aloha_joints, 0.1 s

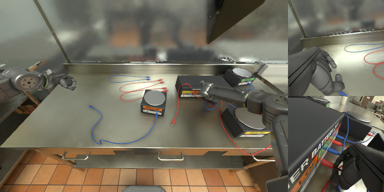R joints 86 45 -118 66 53 -66 142, 631 -453 22, 37 -2 -93, -5 -100 0, 0, tips 13 32 90, 16 45 92, 5 38 53, -8 36 47, -18 35 42. L joints 116 80 -120 103 85 -37 57, 561 361 209, 20 -50 -84, -94 -34 -2, 8, tips 15 -25 90, 15 -54 91, 5 -36 62, -8 -34 55, -18 -33 50. Torso joints 790. Base. Head 0 45. Camera 135 0 562, 71 0 -71, 0 -100 0
[2.030, 1.390, -2.092, 1.794, 1.490, -0.641, 0.993, 0.10, 0.015, -0.025, 0.090, 0.015, -0.054, 0.091, 0.005, -0.036, 0.062, -0.008, -0.034, 0.055, -0.018, -0.033, 0.050, 1.501, 0.783, -2.061, 1.153, 0.931, -1.152, 2.477, 0.00, 0.013, 0.032, 0.090, 0.016, 0.045, 0.092, 0.005, 0.038, 0.053, -0.008, 0.036, 0.047, -0.018, 0.035, 0.042, 0.790, 0.000, 0.000, 0.000, -0.001, 0.784]

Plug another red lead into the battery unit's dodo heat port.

[2.028, 1.384, -2.093, 1.788, 1.495, -0.638, 0.990, 0.10, 0.015, -0.024, 0.091, 0.015, -0.055, 0.091, 0.005, -0.037, 0.063, -0.008, -0.034, 0.055, -0.017, -0.033, 0.050, 1.482, 0.741, -2.048, 1.073, 0.952, -1.133, 2.442, 0.00, 0.016, 0.041, 0.085, 0.017, 0.035, 0.085, 0.005, 0.037, 0.053, -0.008, 0.036, 0.047, -0.018, 0.035, 0.042, 0.790, 0.000, 0.000, 0.000, -0.003, 0.785]
